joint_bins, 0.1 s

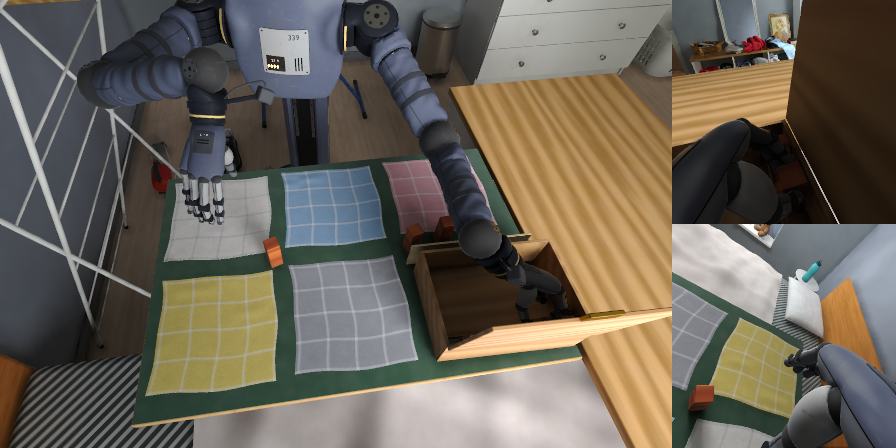R joints 92 22 -70 96 -122 98 -114, 580 -38 230, 0 0 -100, 100 0 0, 96, tips 15 -12 123, 21 106 124, 4 106 125, -13 107 122, -28 104 102. L joints 60 33 -25 47 -10 -76 108, 719 590 83, 53 23 -82, 22 -97 -13, 25, tips 15 -26 124, 24 -66 125, 6 -65 125, -10 -43 56, -22 -42 51. Torso joints 578. Base. Camera 1029 219 799, -57 -5 -82, -10 100 0

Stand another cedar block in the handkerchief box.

128 128 128 128 128 128 128 255 128 128 128 128 128 128 128 128 128 128 128 128 128 128 128 128 128 128 128 128 128 128 28 127 133 129 128 125 129 128 125 129 128 128 128 128 128 128 128 128 128 128
